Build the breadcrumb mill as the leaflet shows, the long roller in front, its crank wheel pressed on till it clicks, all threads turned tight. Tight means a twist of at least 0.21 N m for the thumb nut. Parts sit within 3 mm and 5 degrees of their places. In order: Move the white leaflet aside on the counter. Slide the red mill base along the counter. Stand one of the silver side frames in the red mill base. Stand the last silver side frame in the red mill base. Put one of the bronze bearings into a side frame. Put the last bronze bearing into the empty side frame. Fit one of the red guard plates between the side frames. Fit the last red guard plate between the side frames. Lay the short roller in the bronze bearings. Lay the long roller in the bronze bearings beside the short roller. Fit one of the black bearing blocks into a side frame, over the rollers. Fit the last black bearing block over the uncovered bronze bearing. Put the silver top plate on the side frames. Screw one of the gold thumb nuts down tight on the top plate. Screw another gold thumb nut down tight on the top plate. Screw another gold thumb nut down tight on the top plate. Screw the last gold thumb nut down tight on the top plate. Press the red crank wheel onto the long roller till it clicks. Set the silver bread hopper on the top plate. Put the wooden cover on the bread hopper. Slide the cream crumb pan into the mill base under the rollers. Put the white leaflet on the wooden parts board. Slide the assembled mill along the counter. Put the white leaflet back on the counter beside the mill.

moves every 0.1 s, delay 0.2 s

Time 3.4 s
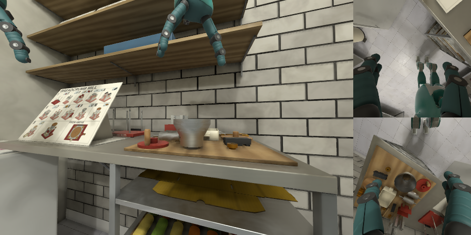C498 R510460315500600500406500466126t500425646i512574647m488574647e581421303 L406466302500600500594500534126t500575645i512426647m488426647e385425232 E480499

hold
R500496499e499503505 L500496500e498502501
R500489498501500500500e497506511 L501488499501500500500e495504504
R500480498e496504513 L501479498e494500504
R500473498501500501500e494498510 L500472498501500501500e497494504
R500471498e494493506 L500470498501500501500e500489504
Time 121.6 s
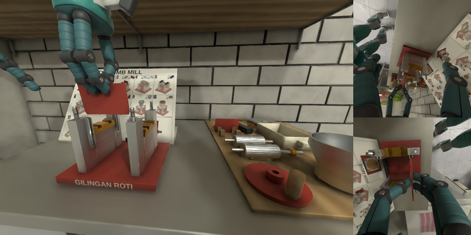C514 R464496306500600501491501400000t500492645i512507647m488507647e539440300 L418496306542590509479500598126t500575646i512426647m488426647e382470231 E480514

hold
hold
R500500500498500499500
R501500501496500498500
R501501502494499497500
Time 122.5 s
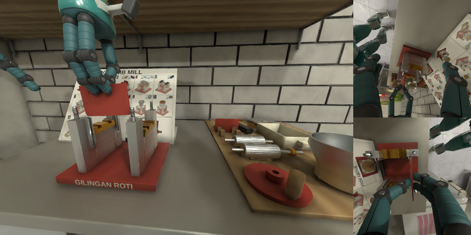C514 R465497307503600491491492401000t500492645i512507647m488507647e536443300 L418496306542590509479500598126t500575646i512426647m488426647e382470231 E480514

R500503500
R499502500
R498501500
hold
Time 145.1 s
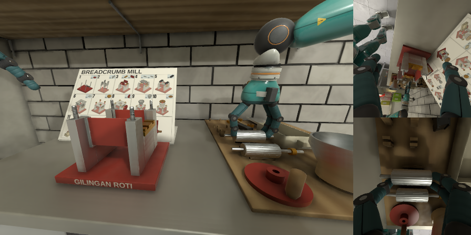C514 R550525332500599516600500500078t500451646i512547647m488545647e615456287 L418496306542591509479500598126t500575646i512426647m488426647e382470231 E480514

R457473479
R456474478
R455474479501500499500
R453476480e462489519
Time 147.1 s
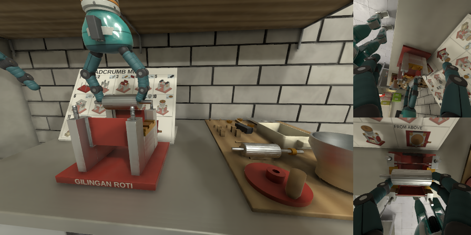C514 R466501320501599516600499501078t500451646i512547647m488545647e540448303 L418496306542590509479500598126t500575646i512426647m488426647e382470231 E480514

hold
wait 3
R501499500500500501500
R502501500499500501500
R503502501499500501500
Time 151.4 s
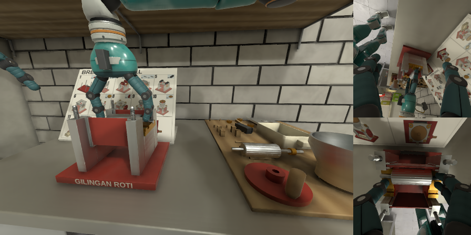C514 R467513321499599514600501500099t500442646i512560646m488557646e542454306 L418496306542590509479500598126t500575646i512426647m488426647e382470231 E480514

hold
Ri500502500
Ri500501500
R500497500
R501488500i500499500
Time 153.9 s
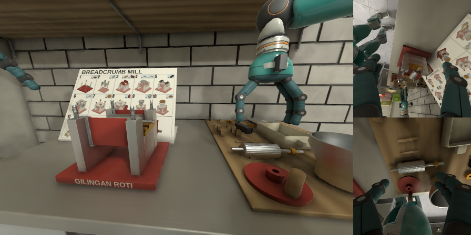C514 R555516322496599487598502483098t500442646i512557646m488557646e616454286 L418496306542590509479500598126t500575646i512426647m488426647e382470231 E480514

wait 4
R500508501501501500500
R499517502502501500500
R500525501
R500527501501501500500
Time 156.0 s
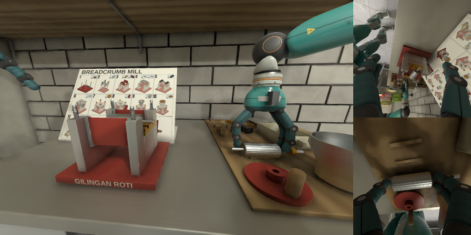C514 R554533323496599489598502481089t500446646i512552646m488552646e616459288 L418496306542590509479500598126t500575646i512426647m488426647e382470231 E480514

Rt500502500i500494500
Rt500503500i500494500m500499500
Rt500504500i500495500
Rt500501500i500499500m500499500
Rt500513500i500490500m500489500
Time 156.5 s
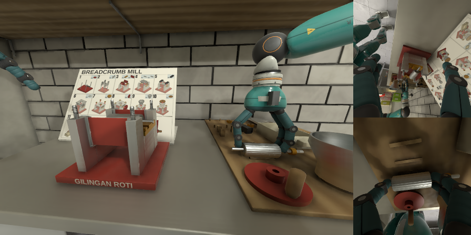C514 R554533323496599489598502481082t500448645i512546646m488548646e616459288 L418496306542590509479500598126t500575646i512426647m488426647e382470231 E480514

Rt500526498i500480499m500479499
Rt500536494i500472496m500471496
R499495500
R498486500t500537493i500471495m500470495
R490476499501500500500
R478471498
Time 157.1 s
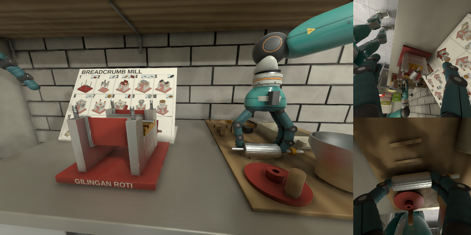C514 R554532323496599488598502481078t500450645i512544647m488546647e616459288 L418496306542590509479500598126t500575646i512426647m488426647e381470231 E480514

R464469497
R454469497
R449470496500500499500
R448472495
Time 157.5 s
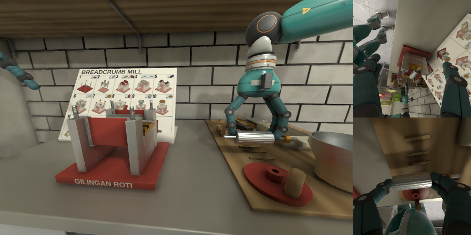C514 R543521322496599489598502481078t500450645i512544647m488546647e608456293 L418496306542591509479500598126t500575646i512426647m488426647e381469231 E480514

R447473495e457491521
R447475495e455490518
R445478495500499500500e452491516
R444481495e449493513
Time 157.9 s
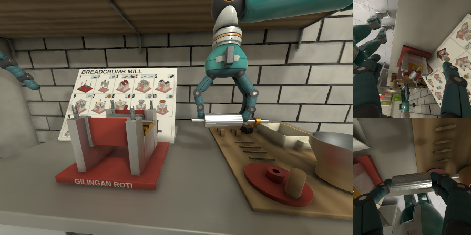C514 R518509320497599489598501481078t500450645i512544647m488546647e590453303 L418496306542591509479500598126t500575646i512426647m488426647e381469231 E480514

R443485495e447494510
R443487495501500501500e446495506
R443491494e446497502
R445492494e446497498
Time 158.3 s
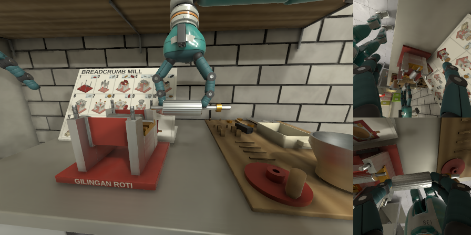C514 R493502318497599489598501482078t500450645i512544647m488546647e567451307 L418496306542591509479500598126t500575646i512426647m488426647e382469231 E480514

R451495495e451498496
R458496496e458499494
R469498497e468500494
R481501498501500500500e481500496
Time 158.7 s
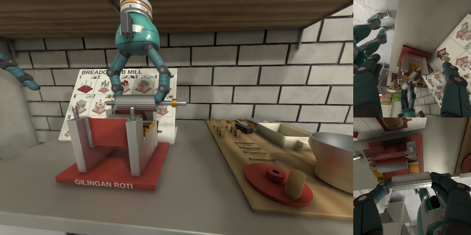C514 R474501316497599489598501482078t500450645i512544647m488546647e546451306 L418496306542590509479500598126t500575646i512426647m488426647e382470231 E480514

R491504499e490502498
R497502500e497502500
Re501498499
hold
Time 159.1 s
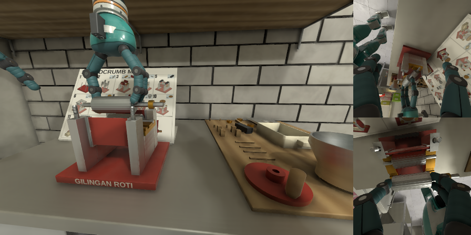C514 R466502315497599489598501482078t500450645i512544647m488546647e540451304 L418496306542590509479500598126t500575646i512426647m488426647e382469231 E480514

hold
hold
hold
hold
R500499500499500501500
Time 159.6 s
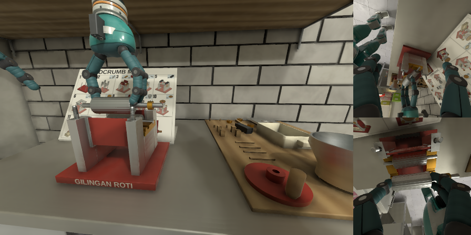C514 R466502315497599489598501482078t500450645i512544647m488546647e540451304 L418496306542590509479500598126t500575646i512426647m488426647e382470231 E480514

R501501500498499501500
R502503500497499501500
R502504500
R501504500
R500503500
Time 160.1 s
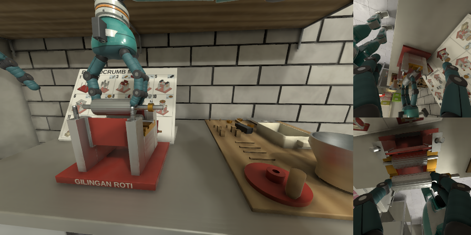C514 R467504315495599487598502483078t500450645i512544647m488546647e541453305 L418496306542590509479500598126t500575646i512426647m488426647e382470231 E480514

R500503500
R500503500
R500503500
R500503500
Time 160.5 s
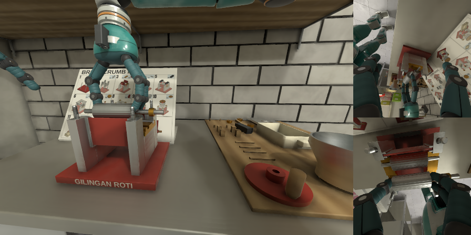C514 R467507315495599487598502483078t500450645i512544647m488546647e542454305 L418496306542590509479500598126t500575646i512426647m488426647e382470231 E480514

R500503499
R500503499
R500503500
R500503500
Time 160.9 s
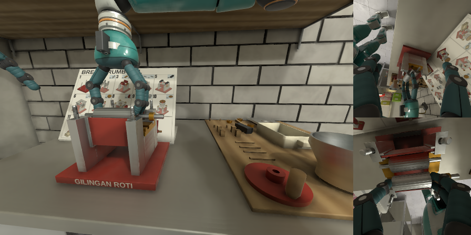C514 R467509315495599486598502483078t500450645i512544647m488546647e542456306 L418496306542590509479500598126t500575646i512426647m488426647e382470231 E480514

R500503500
R500503500
R500503500
R500503499
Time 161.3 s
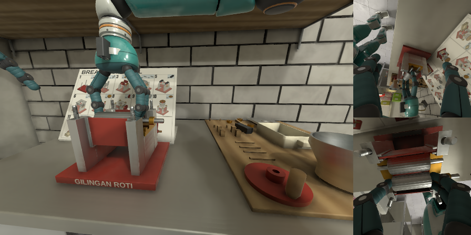C514 R467511315495599487598502483078t500450645i512544647m488546647e542457306 L418496306542590509479500598126t500575646i512426647m488426647e382470231 E480514

R500503499
R501503500
R500498500
hold
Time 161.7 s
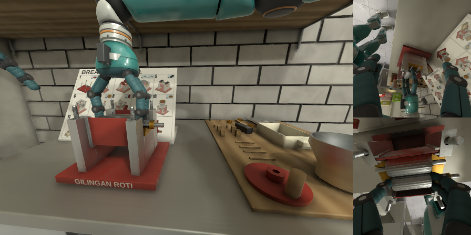C514 R467513315495599487598502483078t500450645i512544647m488546647e542458306 L418496306542590509479500598126t500575646i512426647m488426647e382470231 E480514

hold
hold
hold
hold
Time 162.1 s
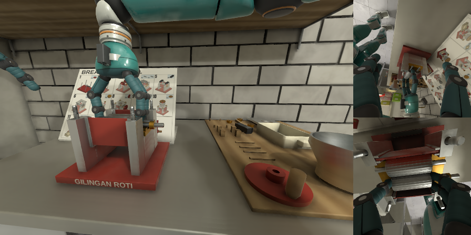C514 R467513315496599487598502483078t500450645i512544647m488546647e541458306 L418496306542590509479500598126t500575646i512426647m488426647e382470231 E480514

Rt500535494i500473495m500472496
R501500500t500517499i500487499m500486499
R501499500t500499500i500500501m500501500
Rt500498500i500502500m500502500
R500499500t500498500i500503500m500503500
Rt500497500i500503500m500504500
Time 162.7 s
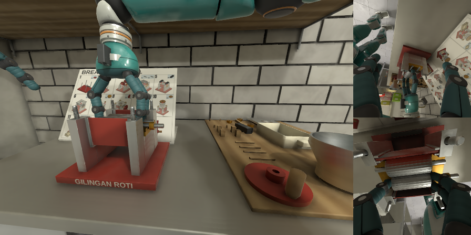C514 R467513315496599487598502483083t500447645i512546647m488548647e542458306 L418496306542590509479500598126t500575646i512426647m488426647e382470231 E480514

Rt500494500i500509500m500508500
Rm500506500
Rt500498500
hold
hold
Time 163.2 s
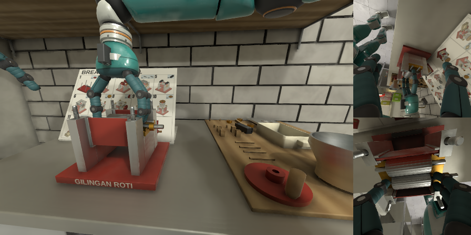C514 R467513315495599486598502483095t500443645i512555647m488555647e542458306 L418496306542590509479500598126t500575646i512426647m488426647e382470231 E480514

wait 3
R500500500
R500496500
R500489500
R500480500
R500474500
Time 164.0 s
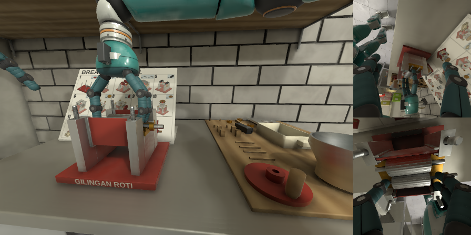C514 R467510315495599486598502483095t500443645i512555647m488555647e542457306 L418496306542590509479500598126t500575646i512426647m488426647e382470231 E480514

R500472500
R500475500
R500482500
hold
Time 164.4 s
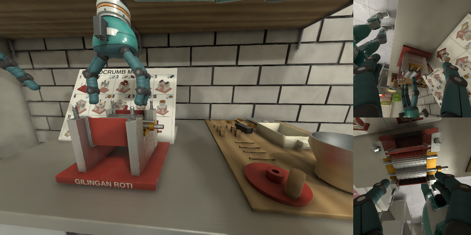C514 R467500315495599486598502483095t500443645i512555647m488555647e541451305 L418496306542590509479500598126t500575646i512426647m488426647e382470231 E480514

hold
hold
R501500501t500503500m500499500
R509500505t500513500i500491500m500491500
R519500510t500515500i500488500m500488500
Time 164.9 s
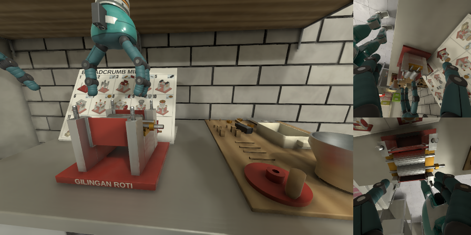C514 R467498315495599486598502483094t500443645i512555647m488555647e541450304 L418496306542590509479500598126t500575646i512426647m488426647e382470231 E480514

R530500515500499500500t500510500i500489500m500488500
R538501520501498500500t500504500i500488500m500488500
R546502524501496500500t500502500i500488500m500488500
R551502527501495500500t500503500i500488500m500488500
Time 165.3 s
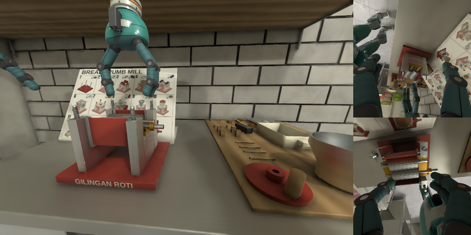C514 R476498320495599487599502484070t500456645i512544647m488543647e551451307 L418496306542590509479500598126t500575646i512426647m488426647e382470231 E480514

R554502528502495500500t500507500i500488500m500488500
R554503528502495499500t500512500i500495500m500495500
R554503528502495499500t500512500i500494500m500495500
R553503528502494500500t500502499i500497499m500497499
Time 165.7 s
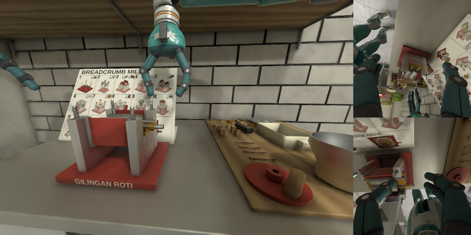C514 R499499332496599490600503491052t500461646i512530647m488530647e570452307 L418496306542590509479500598126t500575646i512426647m488426647e382470231 E480514

R553504528502494500500t500511497i500487497m500488497
R553506528502494500500t500502500i500498500m500498500e531501492
R552507527503494500500t500513498i500493499m500493499
R553509527503494500500t500500501i500504501m500504501
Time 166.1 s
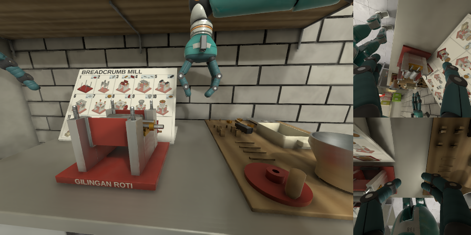C514 R525501345497600493600503500031t500473644i512522645m488522645e584454304 L418496306542590509479500598126t500575646i512426647m488426647e382470231 E480514

R552513527502495500500t500499501
R551515527502495500500m500505501
R550518526502495500500
R547520525502495500500
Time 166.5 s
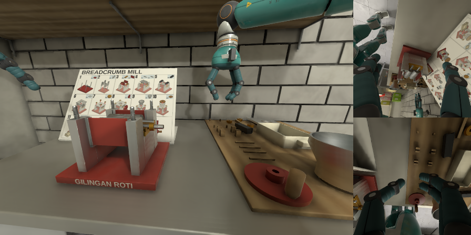C514 R544505356497600496600503507033t500474645i512524646m488524646e594456301 L418496306542590509479500598126t500575646i512426647m488426647e382470231 E480514

R540520521502496500500
R533517517
R524513513501499500500
R515509508501499500500
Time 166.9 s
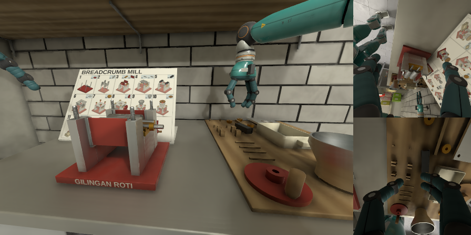C514 R565514367497600499599503514035t500473645i512525646m488526646e598460300 L418496306542590509479500598126t500575646i512426647m488426647e382470231 E480514

R507505504501499500500
hold
hold
hold
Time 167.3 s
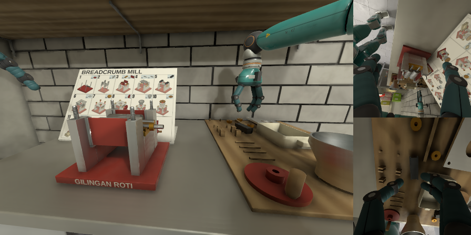C514 R570517369497600500599503515035t500473645i512525646m488526646e599462300 L418496306542590509479500598126t500575646i512426647m488426647e382470231 E480514

hold
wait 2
R500508501501500499500
R501517502
R501524502501500499500
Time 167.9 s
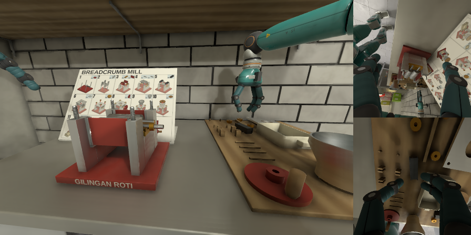C514 R570518369498600501599502515035t500473645i512525646m488526646e599462300 L418496306542590509479500598126t500575646i512426647m488426647e382470231 E480514

R501526502
R501525501501500499500
R501521500
R500516500
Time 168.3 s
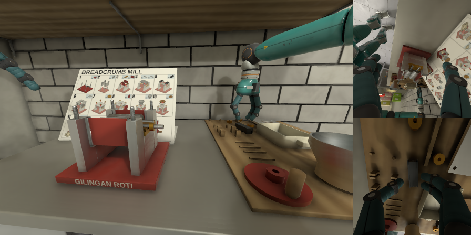C514 R570530370500600502599500515035t500473645i512525646m488526646e599467300 L418496306542590509479500598126t500575646i512426647m488426647e382470231 E480514

R500513500
R500507500
hold
hold
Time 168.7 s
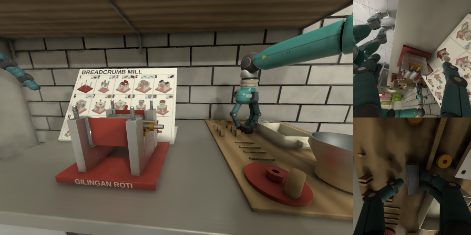C514 R570534370500600502599500515035t500473645i512525646m488526646e599469301 L418496306542590509479500598126t500575646i512426647m488426647e382470231 E480514

Rt500504500i500497500m500496500
Rt500505500i500496500m500495500
hold
Rt500505500i500496500m500495500
Rt500505500i500496500m500495500
Ri500496500m500495500
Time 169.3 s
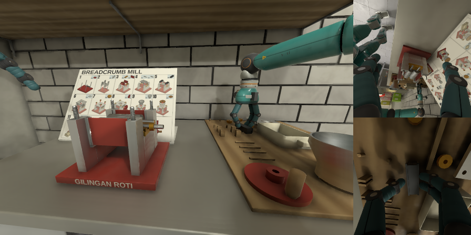C514 R570534370500600502599500515026t500478645i512521646m488521647e599469301 L418496306542590509479500598126t500575646i512426647m488426647e382470231 E480514

Rt500501500i500500501m500499500
Rt500505498i500497499m500496498
Rt500509497i500494498m500494498
Rt500511496i500492497m500492497
R500499500
R499491500t500511496i500492497m500491497
R497482498
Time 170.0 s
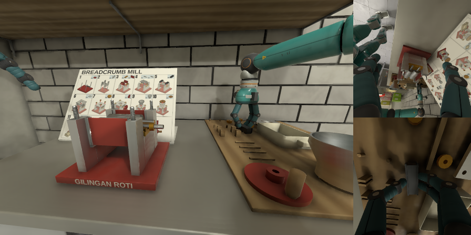C514 R570534370500600502599500515021t500481645i512520646m488519646e599469301 L418496306542590509479500598126t500575646i512426647m488426647e382470231 E480514

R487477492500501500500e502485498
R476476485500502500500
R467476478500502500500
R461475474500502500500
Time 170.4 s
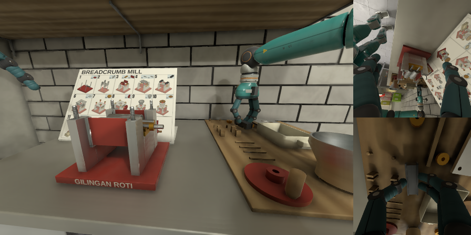C514 R566526368499600502599500514021t500481645i512519646m488519646e600464300 L418496306542590509479500598126t500575646i512426647m488426647e381470231 E480514

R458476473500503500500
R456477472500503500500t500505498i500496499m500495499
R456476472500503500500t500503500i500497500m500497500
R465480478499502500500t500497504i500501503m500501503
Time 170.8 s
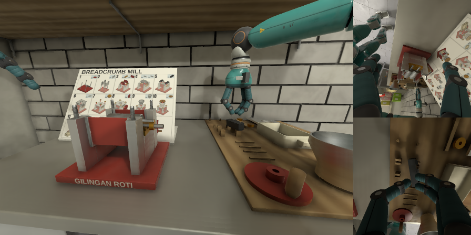C514 R549516357499600503599500510004t500491642i512513644m488511644e598458300 L418496306542590509479500598126t500575646i512426647m488426647e381469231 E480514

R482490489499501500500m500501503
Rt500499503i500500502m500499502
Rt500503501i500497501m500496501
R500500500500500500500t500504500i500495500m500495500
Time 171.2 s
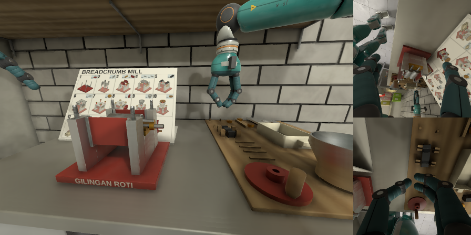C514 R537509349500600502600500508006t500489645i512513646m488511647e595456301 L418496306542590509479500598126t500575646i512426647m488426647e382469231 E480514

R502501501500501500500t500491500i500506500m500508500
R506504506500504500500t500481500i500515500m500518500
R510507510500510500500t500474500i500524500m500526500
R510508509500519500500t500472500i500527500m500528500
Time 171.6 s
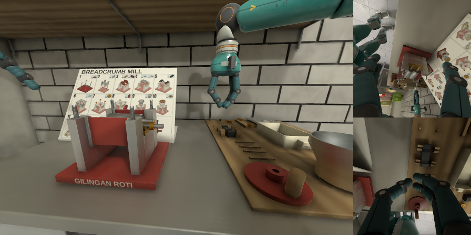C514 R539510350500600502600500505014t500484646i512516647m488515647e595457301 L418496306542590509479500598126t500575646i512426647m488426647e382469231 E480514

R508506507500527500500t500472500i500528500m500528500
R507505507501533500500t500477500i500524500m500524500
R507505507501536500500
R507505506500537500500m500508499
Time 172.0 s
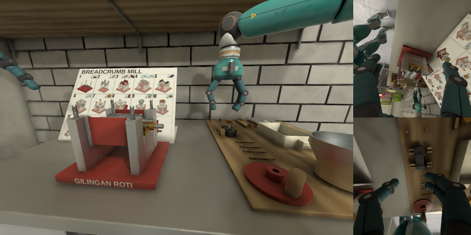C514 R542513353500600502597501475072t500454646i512543647m488544647e596458301 L418496306542590509479500598126t500575646i512426647m488426647e381469231 E480514

R506505506500538501500
R506505505500538500500
R507505506500537500500
R506505506501536500500
